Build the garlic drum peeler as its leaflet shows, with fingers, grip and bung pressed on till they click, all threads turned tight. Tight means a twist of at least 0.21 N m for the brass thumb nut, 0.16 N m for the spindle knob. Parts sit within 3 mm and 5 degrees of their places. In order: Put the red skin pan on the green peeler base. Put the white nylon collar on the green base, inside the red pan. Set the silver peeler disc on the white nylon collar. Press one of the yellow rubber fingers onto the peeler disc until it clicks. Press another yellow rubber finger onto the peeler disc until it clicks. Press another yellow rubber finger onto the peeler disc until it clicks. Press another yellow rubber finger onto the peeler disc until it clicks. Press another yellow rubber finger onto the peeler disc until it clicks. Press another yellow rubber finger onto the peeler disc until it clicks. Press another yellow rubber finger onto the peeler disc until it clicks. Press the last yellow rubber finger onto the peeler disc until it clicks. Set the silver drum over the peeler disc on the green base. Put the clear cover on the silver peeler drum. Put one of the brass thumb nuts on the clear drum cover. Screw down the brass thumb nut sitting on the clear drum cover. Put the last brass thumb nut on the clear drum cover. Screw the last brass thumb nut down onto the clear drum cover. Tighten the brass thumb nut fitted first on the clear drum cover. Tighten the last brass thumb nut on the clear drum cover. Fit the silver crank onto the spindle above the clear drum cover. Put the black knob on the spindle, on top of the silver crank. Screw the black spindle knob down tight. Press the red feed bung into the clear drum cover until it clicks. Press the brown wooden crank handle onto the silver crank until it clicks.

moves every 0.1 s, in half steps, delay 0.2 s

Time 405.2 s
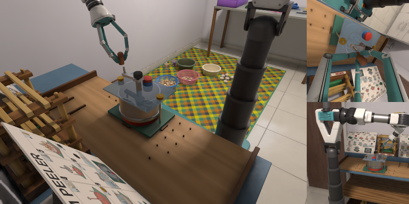C537 R469578419539582458553443437014t500491696i514506698m486507699e490487521

R503502500
R504504502499500499500m517496494
R505508503499500496500i483496494
R508512503496500493500
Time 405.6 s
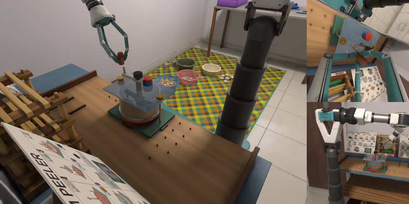C537 R469578419539582458553443437014t500491696i514506698m486507698e490487521

R508516503496500493500
R508518503496500493500t500503499m518496494
R507520505497500494500i482497494
R505520503
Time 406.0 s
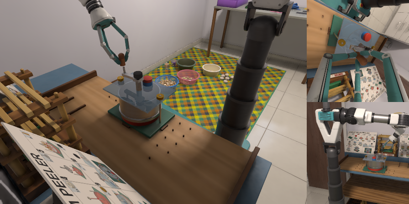C537 R470580420542580457551440439014t500491696i514506698m486507698e490488521

R504516502
hold
hold
Rt500502499
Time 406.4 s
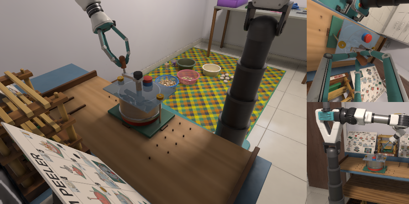C537 R471583420543579456550438439014t500491696i513507698m486507699e490489520

hold
hold
R504508502m519496494
R506516500t500502500
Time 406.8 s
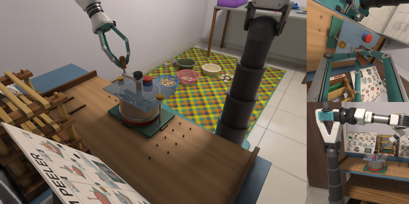C537 R471583420543579456550438439014t500490696i513506698m486507699e490489520

R506526500
R507530499t500501500i486498496m514497496
R506526500i495499499m505499499
R506518500t500500499i501500500m499500500
